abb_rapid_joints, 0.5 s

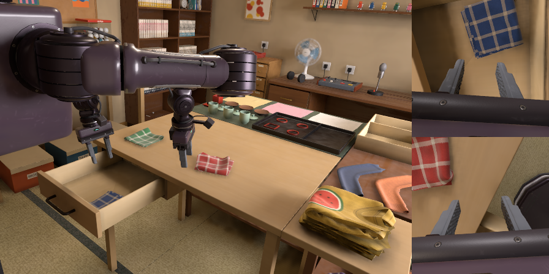R joints 88 38 -103 102 -71 -14 37, 496 -140 868, 19 0 -98, -88 -44 -18, 59. L joints 58 52 -81 125 -73 -24 49, 344 117 834, 7 -21 -98, -96 25 -12, 46. Torso joints 729. Base. Camera -202 -709 1332, 75 53 -39, 60 -80 6
T_ROB_R: MoveAbsJ [88.4,37.5,-103.5,102.1,-70.8,-14.3,37.0], vmax, fine, tool0;
T_ROB_R: g_MoveTo 59.5;
T_ROB_L: MoveAbsJ [58.0,52.4,-80.9,124.6,-73.0,-24.5,49.0], vmax, fine, tool0;
T_ROB_L: g_MoveTo 45.7;
Set_torso [729.3];
Set_base [0.0,0.0,0.0];

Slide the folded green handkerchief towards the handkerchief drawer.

T_ROB_R: MoveAbsJ [89.5,36.5,-105.6,97.4,-67.3,-12.4,18.0], vmax, fine, tool0;
T_ROB_L: MoveAbsJ [63.2,54.4,-79.0,118.6,-74.4,-16.7,28.9], vmax, fine, tool0;
Set_base [0.0,-0.1,0.0];
